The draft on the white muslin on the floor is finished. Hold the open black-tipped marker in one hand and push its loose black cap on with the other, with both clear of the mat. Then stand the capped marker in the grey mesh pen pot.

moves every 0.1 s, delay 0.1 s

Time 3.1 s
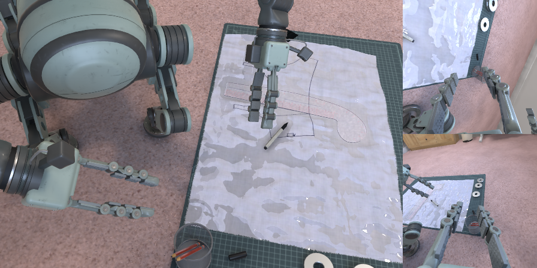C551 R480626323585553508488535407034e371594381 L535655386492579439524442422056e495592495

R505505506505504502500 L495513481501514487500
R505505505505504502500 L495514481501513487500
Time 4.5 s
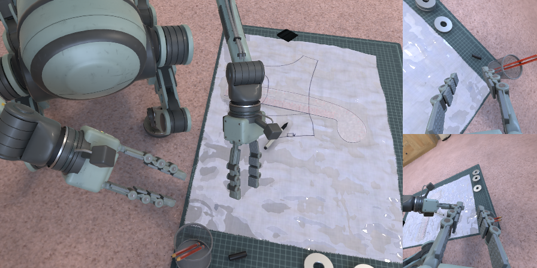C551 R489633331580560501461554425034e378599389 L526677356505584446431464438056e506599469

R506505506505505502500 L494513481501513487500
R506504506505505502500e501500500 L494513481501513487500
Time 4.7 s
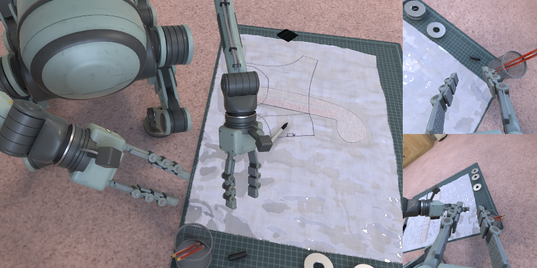C551 R490635332579561500457556429034e380599391 L525680351508584446421472445056e507600464

R506504505505505502500e499499497 L495513481501514488500
R504504504504504502500e499499497 L495513481501514488500
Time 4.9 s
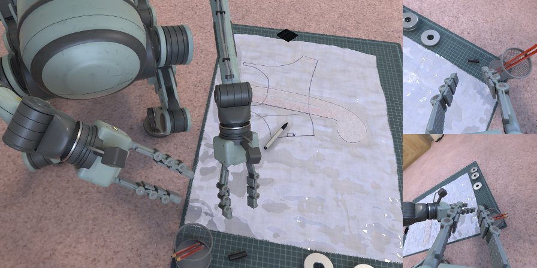C551 R491636333578562500454558433034e380599391 L524683347510583446413481454056e507600460

R504503505503503501500e499499497 L495513482501513488500
R503502502502502500500e498498496 L495513483501512489500
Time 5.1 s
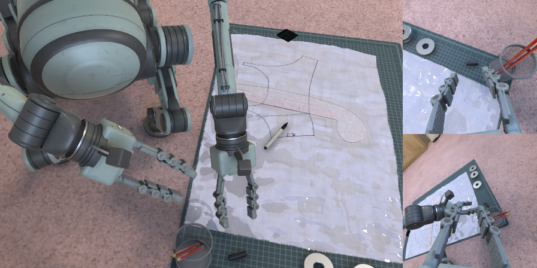C551 R492637335578563499451559436034e380599390 L522686343512583445407490464056e507600455

R501501501501501500500e498499497 L498516484501509492500
R500501500 L500520486501505496500
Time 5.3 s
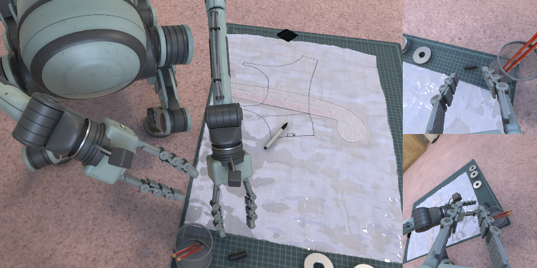C551 R493637335577563499450560437034e380599389 L521689339514582445404498472056e507600449

L500519490
R500500500 L501514493
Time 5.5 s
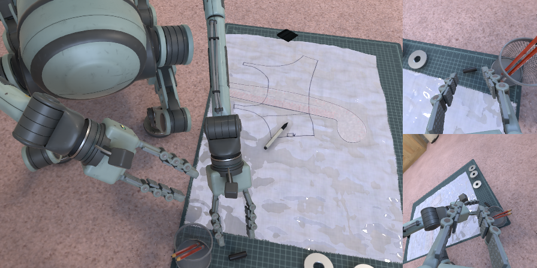C551 R493637335577563499450560437034e379599389 L522694336514582445403500475056e506600443

L501508497500500500500
hold
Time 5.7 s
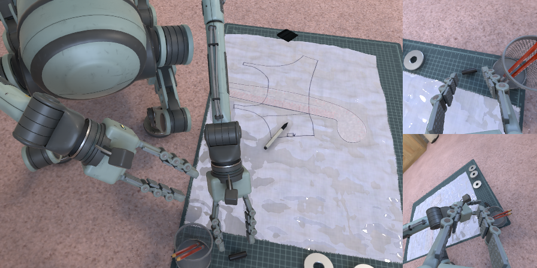C551 R493637335577563499450560437034e379599389 L522697334514582445403500475056e505600439

hold
hold
L501503498
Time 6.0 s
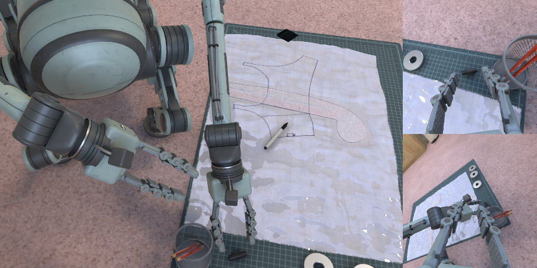C551 R493637335577563499450560437034e379599389 L522697334514582445403500475056e505600439

L502506496500501500500
L502511492
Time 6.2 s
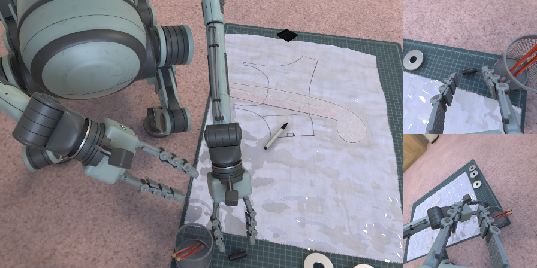C551 R493637335577563499450560437034e379599389 L522698334514582445403500475056e505599438

L503515490500502500460
L502513492500502500460
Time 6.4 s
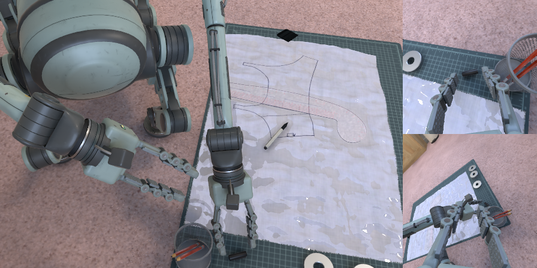C551 R493637335577563499450560437034e379599389 L523700333514582444403500476056e505599434

L503508495500501500460
L502504497
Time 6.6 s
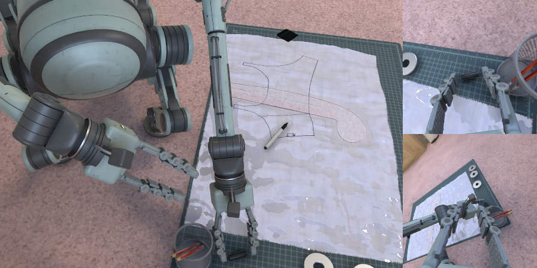C551 R493637335577563499450560437034e379599389 L523703331513582444403500477056e505597428

L500501499500500500460
L499500500500500500460
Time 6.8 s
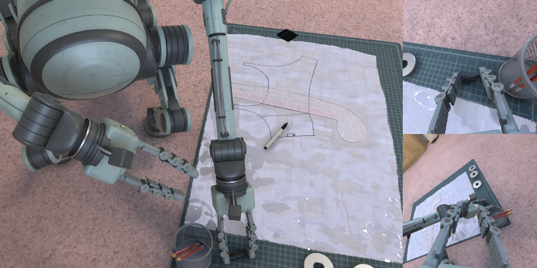C551 R493637335577563499450560437034e379599389 L524704330513582444403500478041e505596426

hold
hold
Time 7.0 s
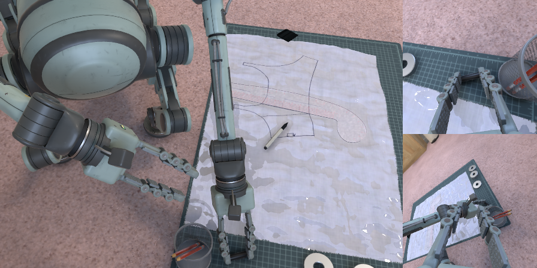C551 R493637335577563499450560437034e379599389 L524704330513582444403500478040e505596426

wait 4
L499488503
R501501501 L499476506
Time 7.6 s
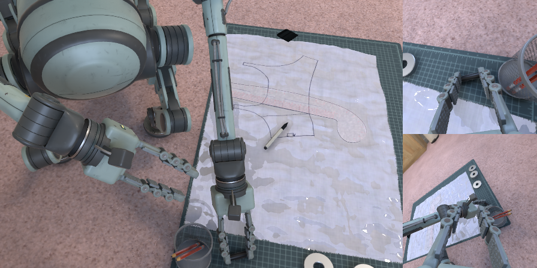C551 R493637335577563499450560437034e379599389 L524704330513582444403500478040e505596426

R501502501 L500474507499498502500
R502504502 L501476505498495505500
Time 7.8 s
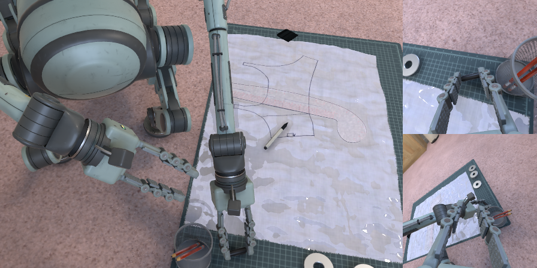C551 R493637335577563499450560437034e379599389 L523699331513582444403500477040e507598433

R502504502 L503481503497492507500
R502504502 L504485501497489510500
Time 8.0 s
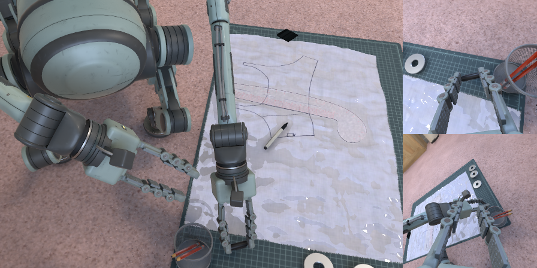C551 R493638335577563499450560437034e380599390 L523694332512582444404496474040e508599439

R502504502501500501500 L503487501496487512500
R502504502 L503485501496487512500
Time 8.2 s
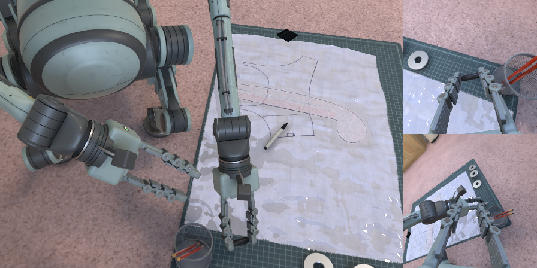C551 R494639336577563499450560437034e380599390 L524690333511581443407488466040e508599442

R502503502 L502485502496487512500
R502504502e498498495 L501484501496487512500
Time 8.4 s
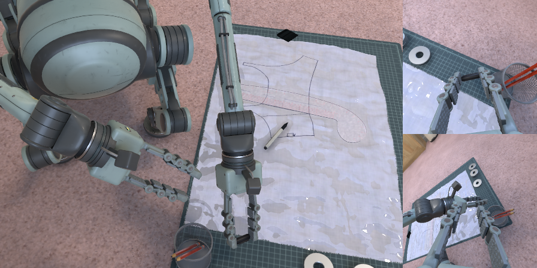C551 R494640336577564499450560438034e381599390 L525687333509580441412479457040e508600445

R502504502e496497492 L500484501497487512500
R502504501e497497493 L499483501497488513500
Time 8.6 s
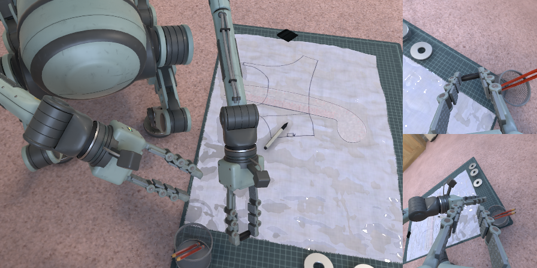C551 R495641337577564500450560438034e380598389 L525683333507579439419469450040e507600447

R502504502500499500500 L498483501497488513500
R502504502 L497482501497487512500
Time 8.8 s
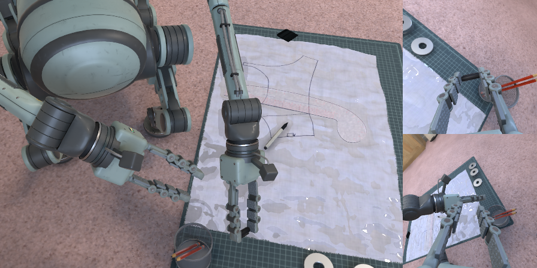C551 R495642337577564499450560438034e380598388 L525679334505579438428460443040e506601449

R502503501 L495481501497487512500
R502504501 L495481501497487512500
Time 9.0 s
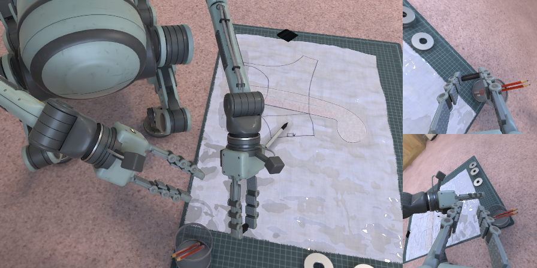C551 R496642338577564500450560438034e380598387 L524675334504578437439452437040e504601451

R502504502 L494480502498487512500
R502504502 L493479502498488512500
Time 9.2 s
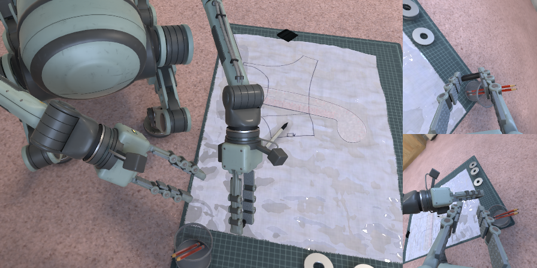C551 R496643338577564500450560437034e380598387 L523671334503576436450445433040e500602453

R503504501 L493479501498487513500e490502507
R506505500 L492479501498487513500e497501509
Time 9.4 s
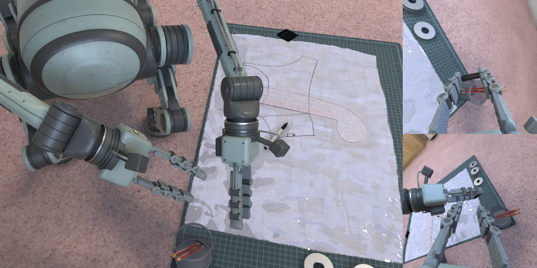C551 R497644338577564500450560437034e381598388 L522666335502576435462440429040e496603455

R513507497e511496491 L490478502498488512500e496500509
R518509495e514492484 L489477502498488512500e497499509
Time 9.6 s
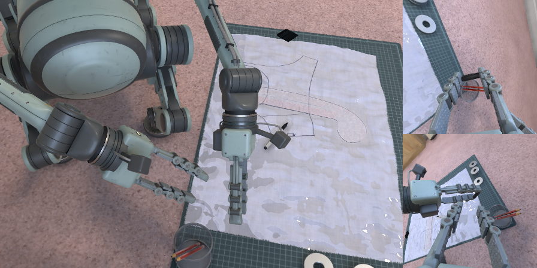C551 R498645338577564500450560438034e382598388 L520661335501575434476436427040e495603457

R514507495500500501500e512494488 L489478502498487512500e498500508
R507504497 L490479501498488511500e499500507
